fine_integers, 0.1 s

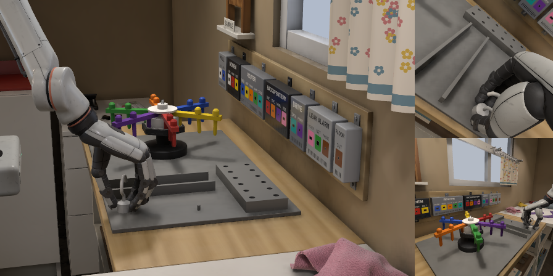R 407 -354 36, 0 0 -100, 100 6 0, 21, tips 22 44 176, 30 85 178, 6 88 178, -17 81 173, -39 84 155. Base. Camera 243 -1760 583, 23 93 -28, 97 -24 0
40680,-35433,3583,-21552,-22797,21,2114,2152,4410,17608,3016,8527,17769,573,8781,17787,-1747,8099,17286,-3913,8403,15521,0,0,0

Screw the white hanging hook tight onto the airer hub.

40690,-35451,3585,-21532,-22802,9,653,2239,5424,17335,2967,7862,17574,594,8381,17625,-1745,8108,17285,-3911,8421,15525,-1,0,0
